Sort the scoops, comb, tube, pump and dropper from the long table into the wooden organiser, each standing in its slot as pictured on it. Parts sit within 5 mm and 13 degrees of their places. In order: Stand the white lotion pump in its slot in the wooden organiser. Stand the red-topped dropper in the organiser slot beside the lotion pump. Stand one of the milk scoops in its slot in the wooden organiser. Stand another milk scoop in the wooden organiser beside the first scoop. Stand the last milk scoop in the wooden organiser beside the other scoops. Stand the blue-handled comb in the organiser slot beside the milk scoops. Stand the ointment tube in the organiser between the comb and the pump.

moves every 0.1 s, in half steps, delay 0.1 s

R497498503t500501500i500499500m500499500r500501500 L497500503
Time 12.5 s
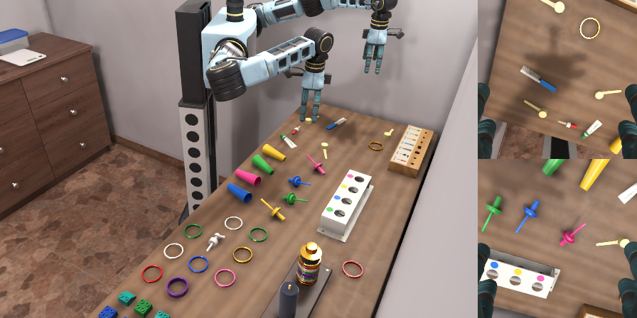C536 R558650529500600500521500598112t519434631i519566631m481566631r481434631e491610495 L625640598500600500479500402112t519566631i519434631m481434631r481566631e574599654

R499500508504498499500t500512500i500488500m500488500r500512500 L489510502503500503500
R504500517513494497500 L475528498507500508500
R509502529523490493500t500511500i500489500m500489500r500511500 L456550495512500514500
R514502538531488490500t500510499i500490499m500490499r500510499 L439570494516500518500
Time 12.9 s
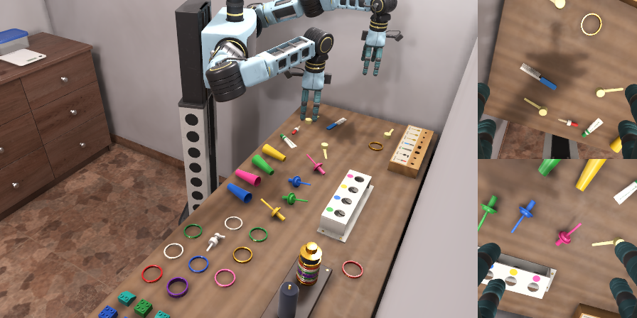C536 R558650531501600504519496598095t519445631i519556632m481556632r481444632e491610495 L623643598498600502479502402112t519566631i519434631m481434631r481566631e574599654

R518500545536486487500t500511500i500490500m500490500r500510500 L425582496520500523500
R520494548541486483500t500511500i500489500m500489500r500511500 L413588501524498524500
R523490549544486481500t500512500i500489500m500489500r500511500 L407590506526498525500
R526486549546488479500t500512500i500489500m500489500r500511500 L404590511528498526500
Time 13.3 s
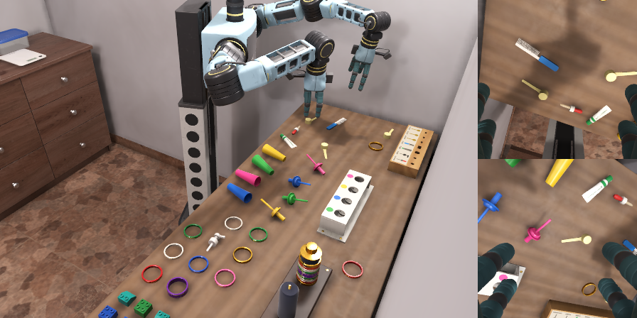C536 R562650538506597524511475596072t519457631i519545631m481545631r481455631e490613494 L611656597486598513479510403112t519566631i519434631m481434631r481566631e575603653

R528480545544490478500t500512500i500489500m500489500r500511500 L401586517529498528500
R529474543544492475500t500512500i500489500m500489500r500511500 L399584524531498526500
R530470538543494473500t500505500i500489500m500489500r500511500 L400576528531498526500
R532466534543496471500t500504500i500495500m500495500r500505500 L403568531531498524500
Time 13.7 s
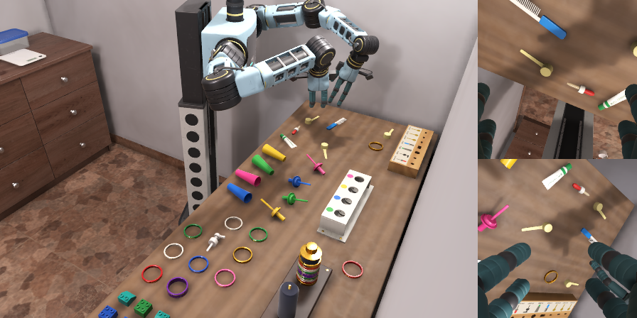C536 R567647546515586548500451587045t519471631i519533632m481533632r481467632e488616494 L595671599471591529478523405112t519566631i519434631m481434631r481566631e577610652

R533460527542500469500t500502500i500495500m500495500r500505500 L415556530528498521500e501532489
R535458520542502469500t500507498i500492498m500492498r500508498 L428544527523498517500e499522490
R536454511541506468500t500502499i500497499m500497499r500503499 L450530522515500511500e501516492
R538452504538508467500t500499500i500499500m500499500r500501500 L472516513508500506500
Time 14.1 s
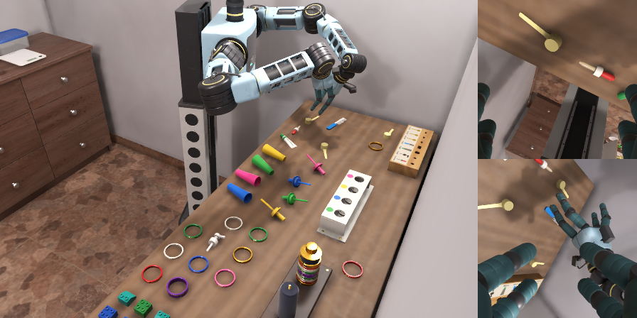C536 R573640550528569567490432573033t519476630i519525631m481525631r481475631e486619493 L581680604461582542475534409112t519566631i519434631m481434631r481566631e577615651

R540450497537512466500t500497501
R541448489537514466500
R541446480534518466500
R541448470532522467500
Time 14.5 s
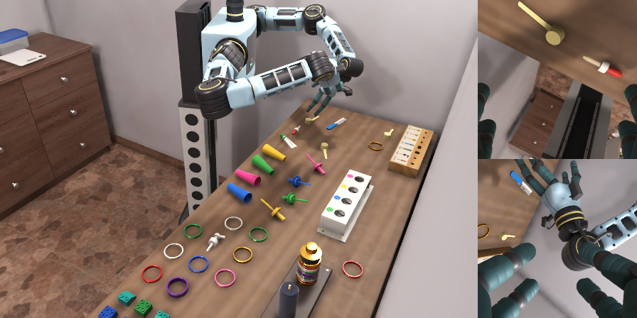C536 R580632550543547577481421558036t519474631i519526631m481526631r481474631e483622493 L579681605459580544475536410112t519566631i519434631m481434631r481566631e577616651

R540448463529526467500
R537450455529528467500
R535452446528530468500
R535456436525534471500
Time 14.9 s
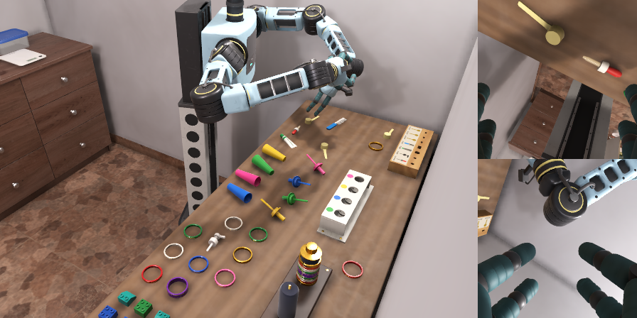C536 R586624544558527577474417549036t519474631i519526631m481526631r481474631e480626494 L579681605459580544475536410112t519566631i519434631m481434631r481566631e577616651

R532460427525536474500
R532464420523538475500
R528470413520540477500
R523476407519544479500
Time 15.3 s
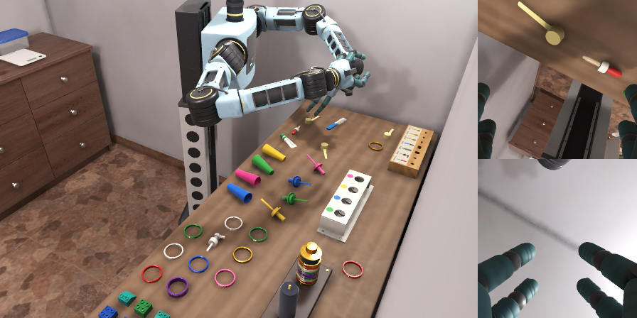C536 R593616531576504565469414541036t519474631i519526631m481526631r481474631e476629494 L579681605459580544475536410112t519566631i519434631m481434631r481566631e577616651

R517482401517546483500
R512488395515546484500e481530508
R508494390515548487500
R503500387512548490500
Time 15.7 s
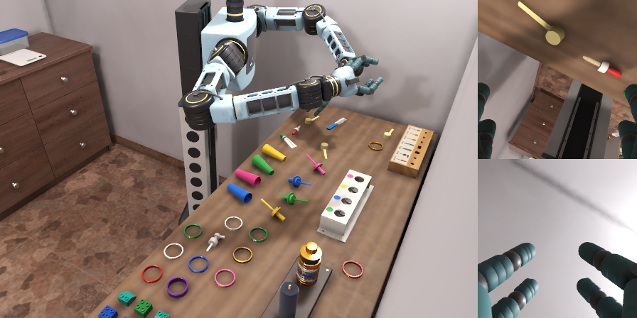C536 R597613513590490543471413541036t519474631i519526631m481526631r481474631e473632495 L579681605459580544475536410112t519566631i519434631m481434631r481566631e577616651

R497508384513550494500
R491514382511550498500
R483522382511550501500
R478530382511552504500
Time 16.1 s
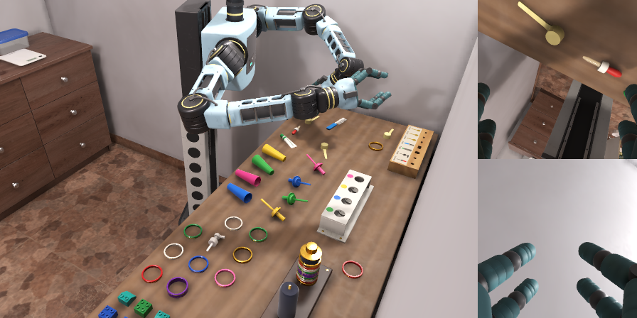C536 R598615493597485516479411541036t519474631i519526631m481526631r481474631e470636497 L579681605459580544475536410112t519566631i519434631m481434631r481566631e577616651

R471536383508550506500
R465542382509550511500
R458550386509550513500
R453554390510548515500
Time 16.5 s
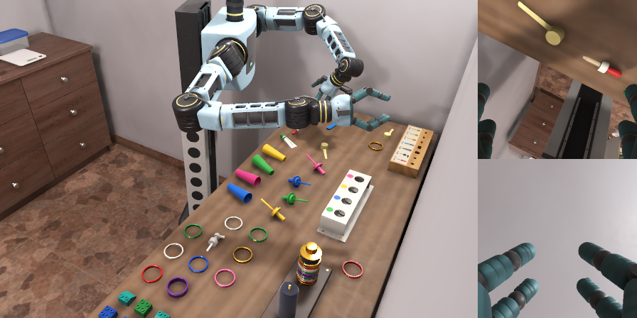C536 R593621473599489488494409540036t519474631i519526631m481526631r481474631e466636498 L579681605459580544475536410112t519566631i519434631m481434631r481566631e577616651

R444560395510548518500
R438566400511546522500e477448504
R432572406511544525500
R427574412511542528500
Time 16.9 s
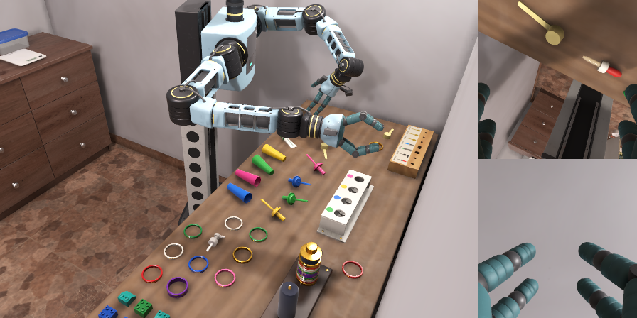C536 R584632454593500462514407534036t519474631i519526631m481526631r481474631e461630500 L579681605459580544475536410112t519566631i519434631m481434631r481566631e577616651

R422578419512540529500
R418582426513538531500
R411584434516536534500
R408586442517536535500
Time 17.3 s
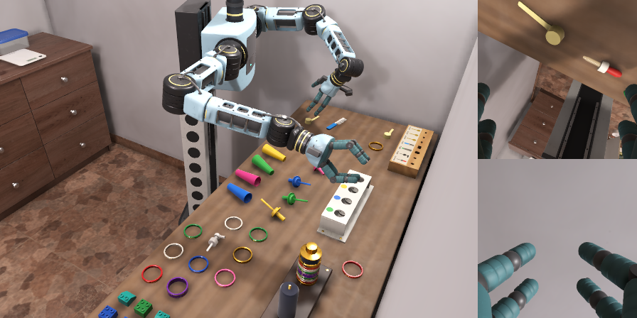C536 R574644441582515446533409524036t519474631i519526631m481526631r481474631e458622501 L579681605459580544475536410112t519566631i519434631m481434631r481566631e577616651

R403586449518534537500
R400586457518532537500
R396586465521528537500
R394586475523526539500
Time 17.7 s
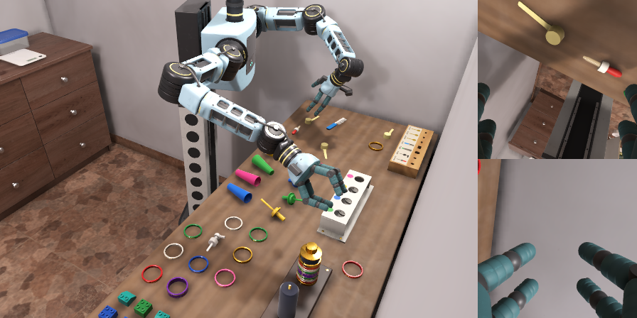C536 R556661431563539433556417505036t519474631i519526631m481526631r481474631e457615502 L579681605459580544475536410112t519566631i519434631m481434631r481566631e577616651

R392584485524522537500
R391580493527520537500
R391578502527518537500
R392574509528516536500e527452503
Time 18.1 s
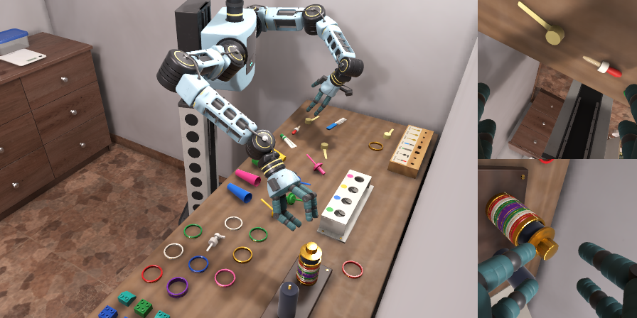C536 R538675427545559433571431487036t519474631i519526631m481526631r481474631e458607503 L579681605459580544475536410112t519566631i519434631m481434631r481566631e577616651

R392572519531514536500e528458502
R390568526533512535500e534456503
R391566536536510535500e535460501
R391560541537510534500e530470501
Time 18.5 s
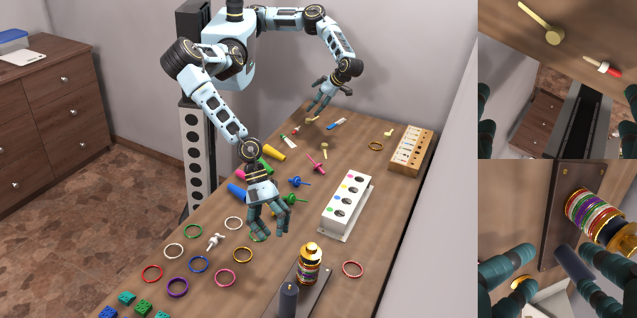C536 R520688430526577442582451471036t519474631i519526631m481526631r481474631e462599505 L579681605459580544475536410112t519566631i519434631m481434631r481566631e578616651

R394556549539508533500
R397550555540506531500
R405544558541502526500
R413536559538500523500
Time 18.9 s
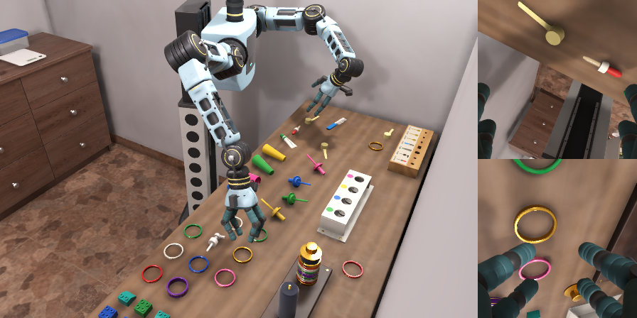C536 R502697437508591459588474459036t519474631i519526631m481526631r481474631e465594505 L579681605459580544475536410112t519566631i519434631m481434631r481566631e578616651

R423528558537500518500
R432522556536500517500
R445516550530498514500
R456512543525498510500
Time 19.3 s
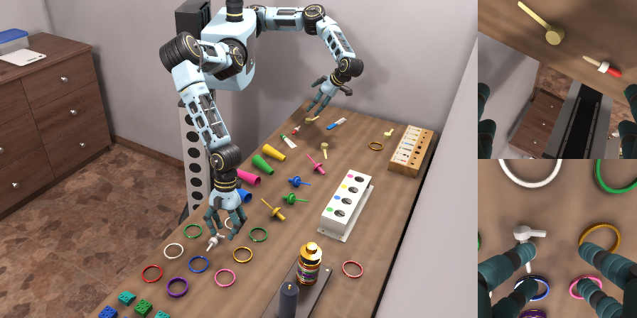C536 R489702446498597478589492456036t519474631i519526631m481526631r481474631e462596506 L579681605459580544475536410112t519566631i519434631m481434631r481566631e577616651

R468506530516498507500
R482502518511500504500
hold
hold
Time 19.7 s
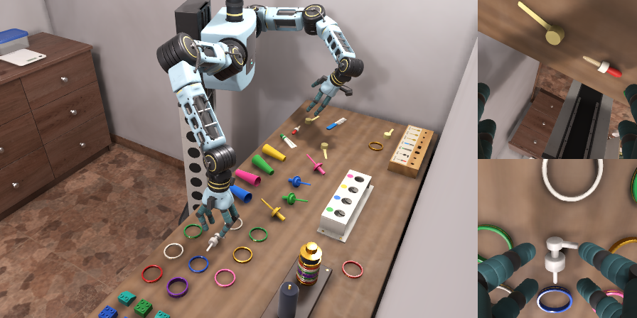C536 R485704451494599487590500456036t519474631i519526631m481526631r481474631e460596507 L579681605459580544475536410112t519566631i519434631m481434631r481566631e577616651

hold
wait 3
R498498504 L497498505
hold
hold
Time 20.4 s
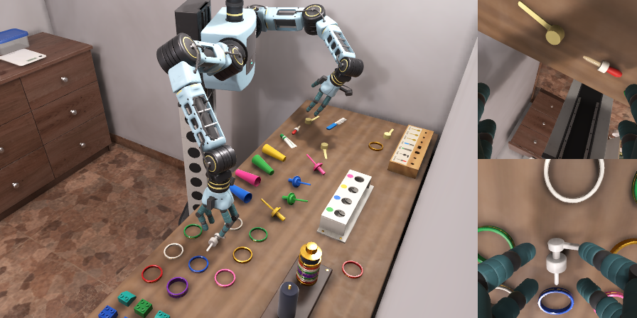C536 R485704451494599488590500456036t519474631i519526631m481526631r481474631e460597507 L579681605459580544475536410112t519566631i519434631m481434631r481566631e578616651

R497498503
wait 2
R498500501
R498514501
R496532501498500501500
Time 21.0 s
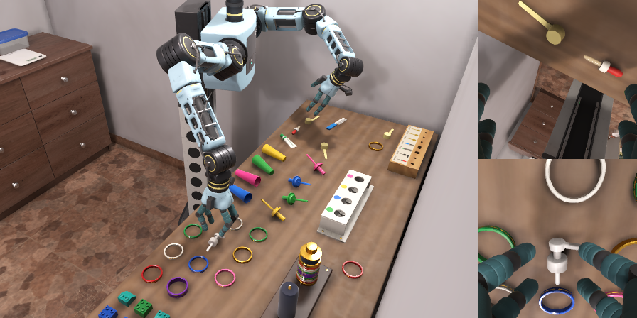C536 R484704451494599488590500456036t519474631i519526631m481526631r481474631e460596507 L579681605459580544475536410112t519566631i519434631m481434631r481566631e578616651

R496546501
R497550503
R498540501
R500528503
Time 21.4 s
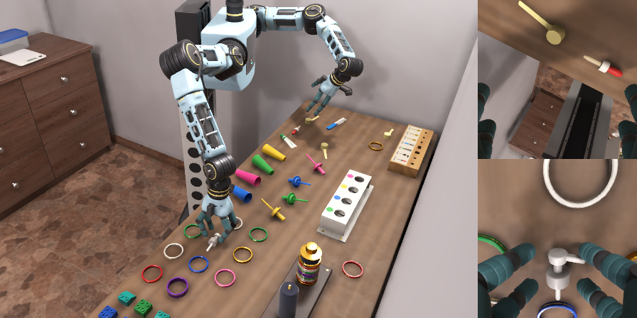C536 R484711451493599488590500456036t519474631i519526631m481526631r481474631e461600504 L579681605459580544475536410112t519566631i519434631m481434631r481566631e578616651

R500514503
hold
R498500501
Rt500506500i500495500m500495500r500505500
Rt500510500
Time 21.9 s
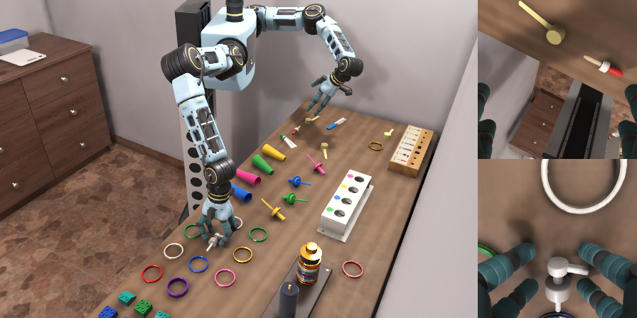C536 R484714451493599487590500456036t519474631i519526631m481526631r481474631e463602503 L579681605459580544475536410112t519566631i519434631m481434631r481566631e578616651

Rt500505500i500495500m500495500r500505500
Rt500505500i500494500m500495500r500505500
Rt500503500m500495500r500505500
Ri500494500m500495500r500505500
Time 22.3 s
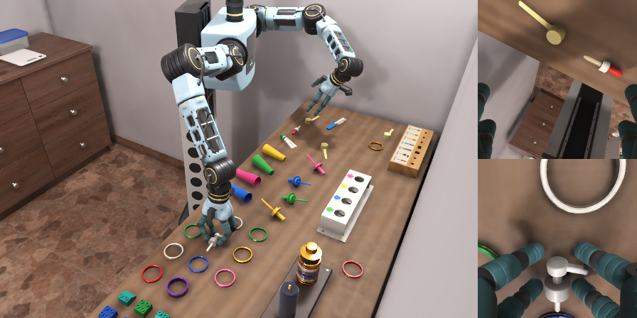C536 R484714451494599487590500456025t519481631i519522631m481521631r481479631e463602503 L579681605459580544475536410112t519566631i519434631m481434631r481566631e578616651

Rt500501499i500497499m500497499r500503499
Rt500504498i500493497m500492497r500508497
Rt500501500i500498500m500497499r500503499
R498494501t500500501m500496500r500503500
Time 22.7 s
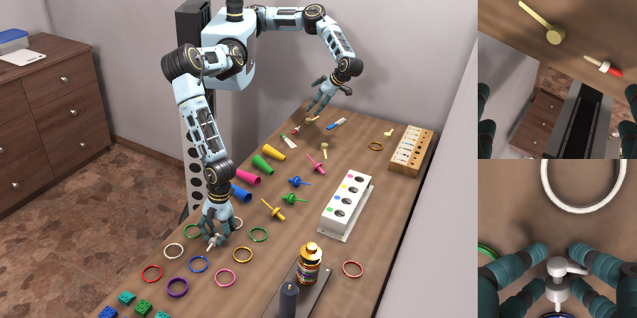C536 R484714451493599487590500456016t519485630i519517631m481519631r481482631e463602503 L579681605459580544475536410112t519566631i519434631m481434631r481566631e578616651

R500488503m500496500r500504500
R500478503
R500468503m500495499r500505499
R497458503m500494499r500506499
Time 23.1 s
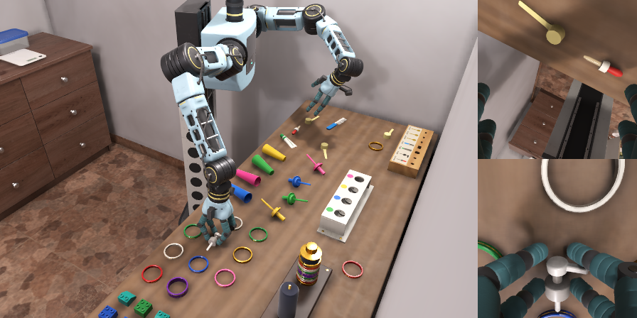C536 R484713451493599487590500456015t519485631i519516631m481519632r481481632e462601503 L579681605459580544475536410112t519566631i519434631m481434631r481566631e578616651

R497452503m500494498r500506498
R497454503m500493498r500507498
R498462501
R500476503m500492498r500507498
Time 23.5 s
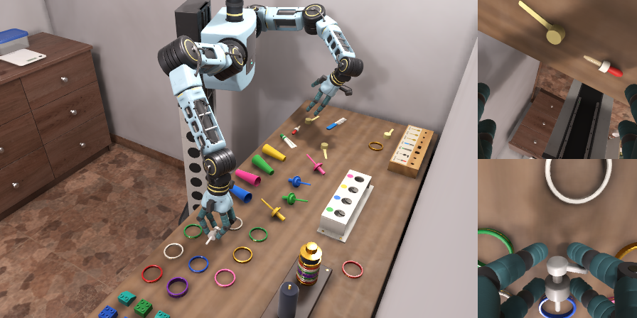C536 R484706451493599487590500456016t519484631i519516631m481518632r481482632e460597506 L579681605459580544475536410112t519566631i519434631m481434631r481566631e578616651

Rm500492497r500508497
hold
Rm500491497r500509497
Rm500491497r500509497
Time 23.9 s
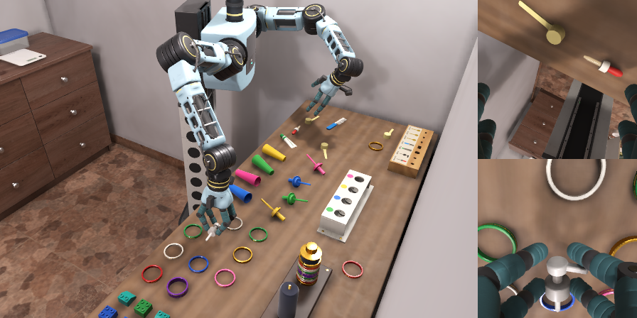C536 R484703451493599487590500456016t519484631i519516631m481518632r481482632e459596507 L579681605459580544475536410112t519566631i519434631m481434631r481566631e578616651

Rm500490497
R504488505500502497500r500510497
R512470508502504496500m500490496r500510496
R535458520502508490500m500489496
R564456535505512485500r500511496
R591460548509516477500m500489496
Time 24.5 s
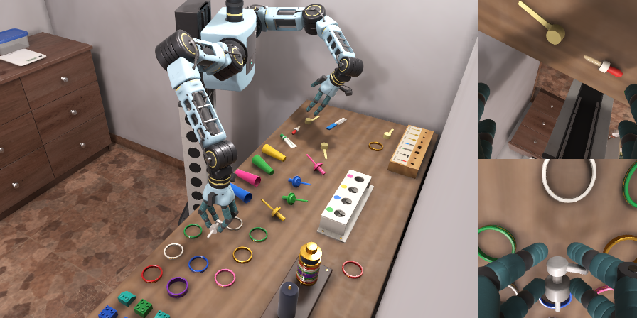C536 R486699452495599488589499455016t519484631i519516631m481518632r481482631e459594509 L579681605459580544475536410112t519566631i519434631m481434631r481566631e578616651

R609466556512520474500m500488496r500512496
R617470560514522470500
R622474562514522470500
R623476563512522468500m500487495r500513496
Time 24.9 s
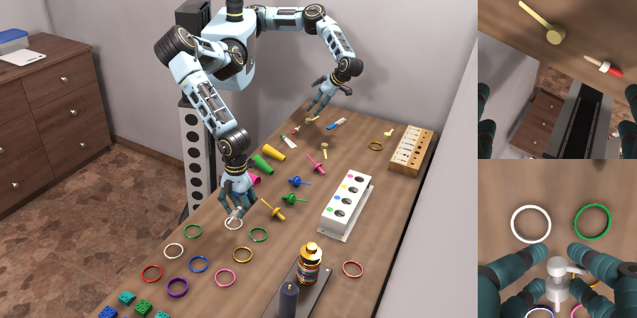C536 R503694460507600493583490445016t519484631i519516631m481518632r481482631e458593510 L579681605459580544475536410112t519566631i519434631m481434631r481566631e578616651

R624476565514524467500
R625478566514524467500r500514496e515506487
R625480566514524467500m500486495r500514495
R625482566514524467500r500515495
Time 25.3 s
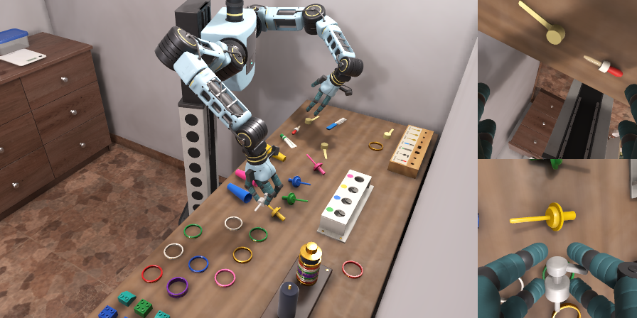C536 R523690470523597498573481434016t519485631i519516631m481517631r481482632e459593509 L579681605459580544475536410112t519566631i519434631m481434631r481566631e578616651

R625482566514522467500
R627482565514522467500
R628484566514524467500m500485495r500516494
R625486566514524467500
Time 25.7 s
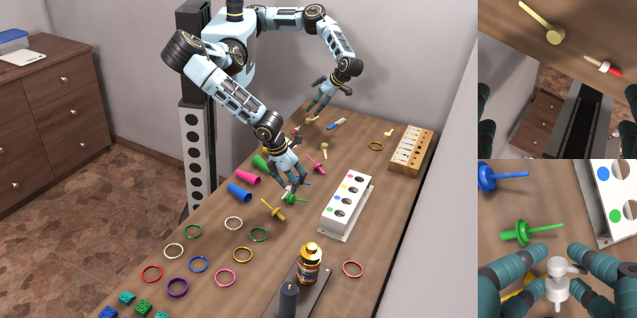C536 R544687481540592501560475424016t519485631i519516631m481517631r481482632e463595506 L579681605459580544475536410112t519566631i519434631m481434631r481566631e578616651

R624488565512524468500m500485494
R619488561512522468500m500484494r500517494e566506475
R610490558512520471500e575498480
R601492556511518472500r500517493e572502483
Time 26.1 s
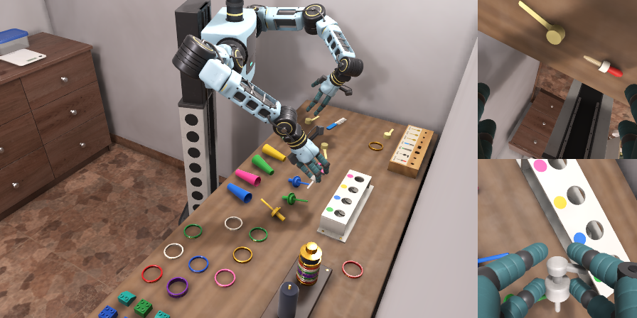C536 R565685491554584501545472415016t519485631i519516631m481517631r481482632e472596502 L579681605460580544475536410112t519566631i519434631m481434631r481566631e578616651

R592494555510516475500e554526477
R594494557512516474500m500483494r500518493
R599492557513518473500
R606492556512520471500m500482493
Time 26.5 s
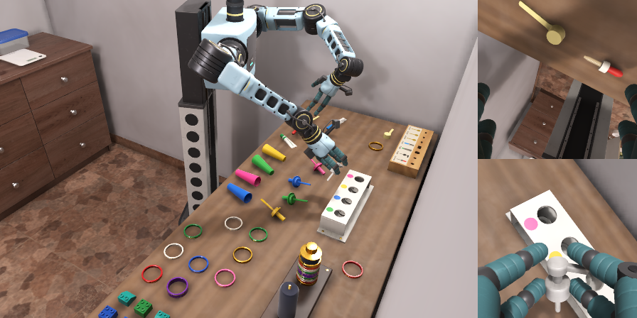C536 R581684499565576500533472410016t519485631i519516631m481518631r481483632e481599498 L579681605459580544475536410112t519566631i519434631m481434631r481566631e578615651

R610492551511522470500
R612492551511524470500
R618494554512526468500r500519492
R623496563512526468500m500481492e591702566
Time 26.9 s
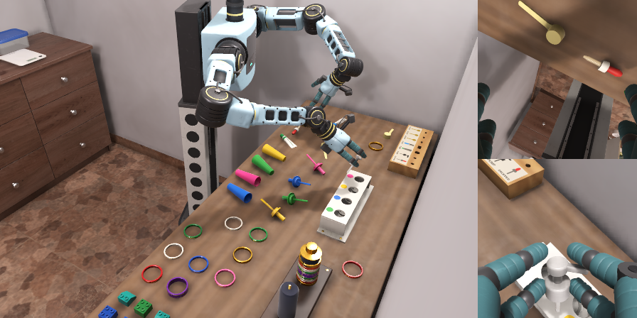C536 R599683508575566497519475405016t519485631i519516631m481518632r481483632e483634494 L579681605460580544475536410112t519566631i519434631m481434631r481566631e578615651

R629498571511524467500e609662581
R631496572511524467500e614630592
R629498574511524467500m500480492r500520492e614608602
R629500574512524468500e613588614
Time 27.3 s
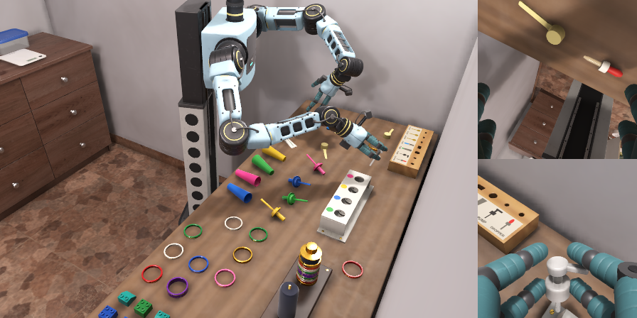C536 R619683517585552490501480402015t519485631i519516631m481517631r481483631e499663505 L579681605460580544475536410112t519566631i519434631m481434631r481566631e578615651

R628502575512524468500e613570622
R629504574511524467500m500479491r500520491e611552629
R628508575511524467500r500521491e607532637
R622512572511522470500
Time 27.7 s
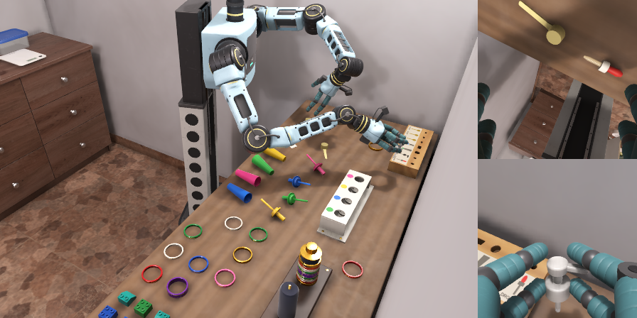C536 R641682528591538481484489402015t519485631i519516631m481517631r481483631e517675524 L579681605460580544475536410112t519566631i519434631m481434631r481566631e578615651

R611516568511520472500
R585524559507514478500m500478491
R551534544r500522491
R522534529
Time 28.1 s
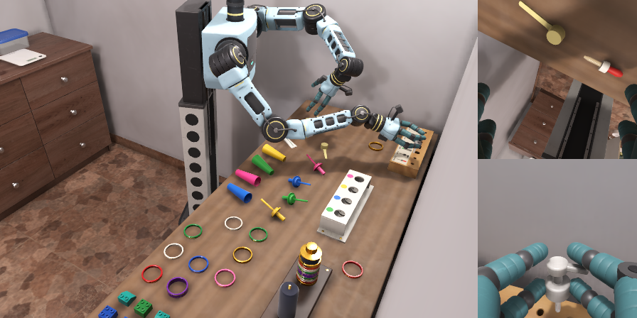C536 R658684536593526473472498404015t519485631i519516631m481517631r481483631e532676545 L579681605459580544475536410112t519566631i519434631m481434631r481566631e578615651

R505524515500500497500m500477490r500522490
hold
hold
Rr500523490
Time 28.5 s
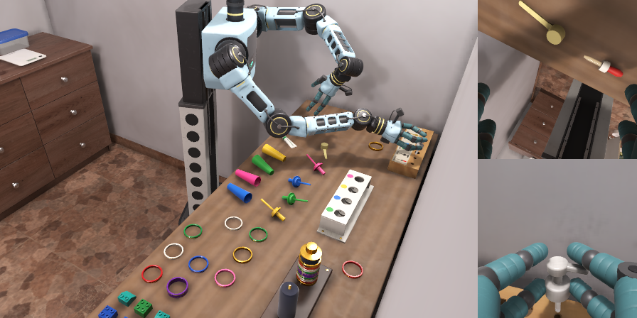C536 R662689540593522471470500404015t519485631i519516631m481517631r481483631e534676550 L579681605459580544475536410112t519566631i519434631m481434631r481566631e578615651

hold
Rm500476490
R501506502
R501512502m500476489r500524489
R501518502
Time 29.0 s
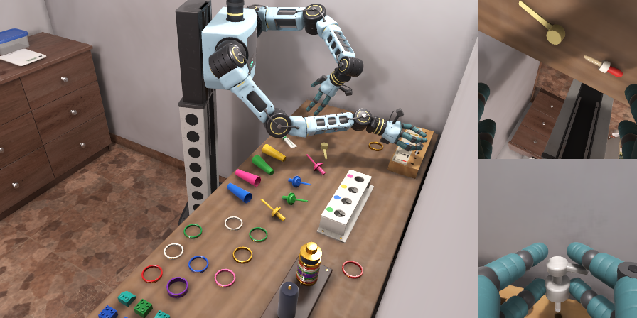C536 R662689540593522471471500404015t519485631i519516631m481517632r481483631e534676551 L579681605459580544475536410112t519566631i519434631m481434631r481566631e578615651

R498518501500498500500m500475489
R497516503
R496516501
Rm500475488r500525489
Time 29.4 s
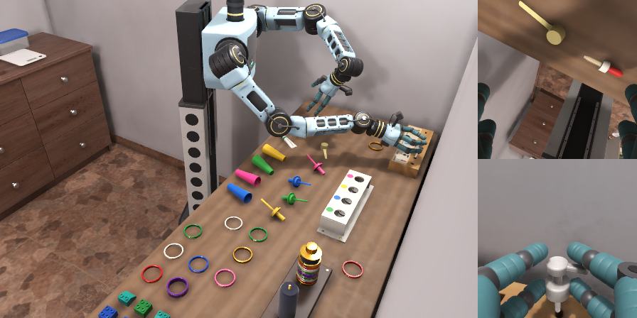C536 R663692540593522472471500404015t519485631i519516631m481517631r481483631e535676551 L579681605459580544475536410112t519566631i519434631m481434631r481566631e578615651

Rm500474488
Rr500525488
hold
hold
Rm500474487r500526488
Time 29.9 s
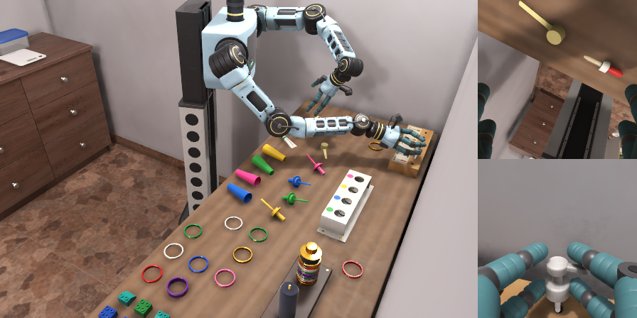C536 R663694540593522472471500404015t519485631i519516631m481517631r481483631e535676552 L579681605459580544475536410112t519566631i519434631m481434631r481566631e578615651

Rm500473487
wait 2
R496506501499502498500
R494514500r500527487
R494524500m500472487
R494526502m500472486
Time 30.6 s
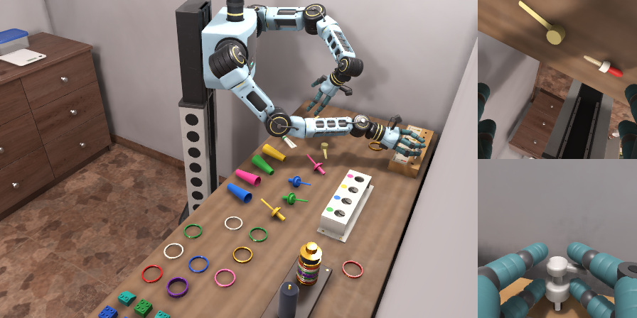C536 R662696540593522471471500404015t519485631i519516631m481517631r481483631e535676553 L579681605459580544475536410112t519566631i519434631m481434631r481566631e578615651

R494524502
R494520502t500494500i500505500m500477488r500522489e503500516
Rt500489500i500510500m500483490r500516490e503500513
R497504503m500485491r500515491
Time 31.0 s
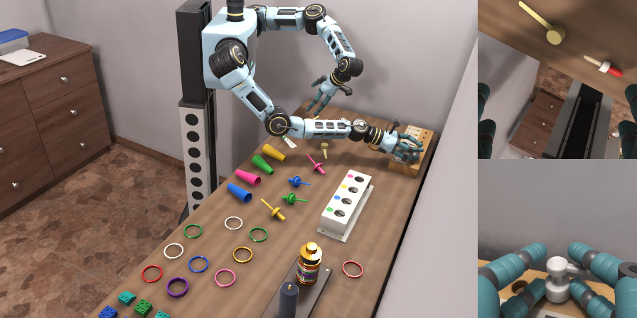C536 R662700540593522471471500404020t519482631i519518631m481517631r481483631e534676554 L579681605459580544475536410112t519566631i519434631m481434631r481566631e578615651

Rm500487492r500514492
Rm500488493r500512493
Rm500489494r500511494
Rm500491495r500509495
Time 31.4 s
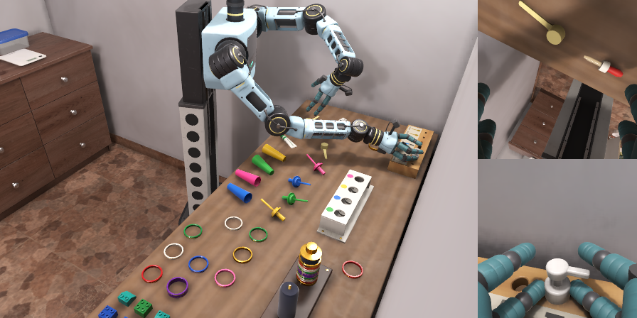C536 R662700540593522471471500404036t519474631i519526631m481517629r481482629e535677556 L579681605459580544475536410112t519566631i519434631m481434631r481566631e578615651

Rm500492497r500508497
Rm500494498r500506498
Rm500495499r500505499
Rm500497499r500503499
Rm500498500r500502500
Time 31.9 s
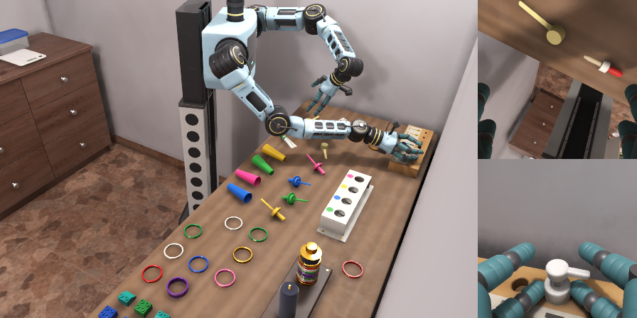C536 R662700540593522471471500404036t519474631i519526631m481518628r481482628e535677556 L579681605459580544475536410112t519566631i519434631m481434631r481566631e578615651

Rm500499501r500501501
Rm500501501r500499501
Rm500502501r500498501
Rm500503501r500497501
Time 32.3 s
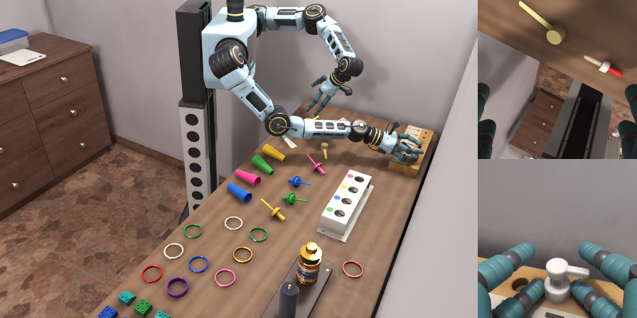C536 R662700540593522471471500404036t519474631i519526631m481519630r481480629e535677556 L579681605459580544475536410112t519566631i519434631m481434631r481566631e578615651

Rm500505501r500496501
Rm500505501r500495501
Rm500505501r500495501
hold
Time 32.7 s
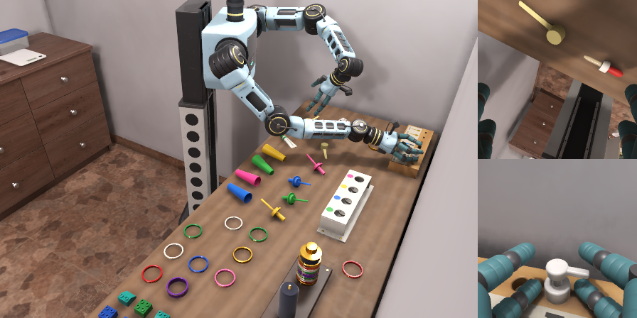C536 R662700540593522471471500404036t519474631i519526631m481524631r481476630e535677556 L579681605459580544475536410112t519566631i519434631m481434631r481566631e578615651

L496496501
R490494503 L489480496
R481488506 L478458490
R468482509 L466434482
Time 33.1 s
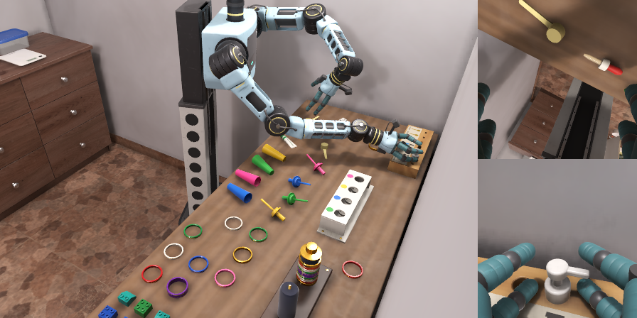C536 R662700540593522471471500404036t519474631i519526631m481526631r481474631e534677555 L579680605459580544475536410112t519566631i519434631m481434631r481566631e578615651

R456474514 L451416476
R446468523498492501500 L438402474
R435464535498482501500 L431394475
R422464551498470504500 L422394477
